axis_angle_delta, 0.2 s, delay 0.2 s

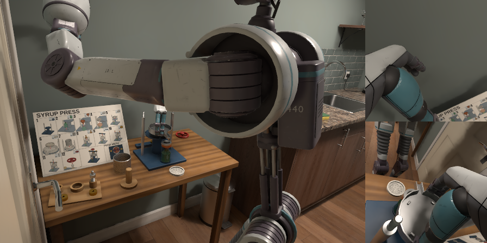R 587 -243 184, -1 1 -100, -63 78 1, 119, tips 21 -15 152, 30 128 154, 5 125 155. L 863 47 618, 0 1 -100, -94 33 1, 119, tips 21 14 152, 30 -130 154, 6 -130 154. Base. Camera -184 685 705, 52 -77 -37, -80 -59 8

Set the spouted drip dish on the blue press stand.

right position: 2.8 -1.2 -0.9; rotation: -0.63 -0.72 -0.30 0.7; gripper: 10.6; thumb: 0.0 2.6 0.5; index: -0.1 -1.6 0.3; middle: 0.0 -1.0 0.0
left position: -0.1 0.0 0.0; thumb: 0.0 0.0 0.0
base: 0.0 0.0 0.0
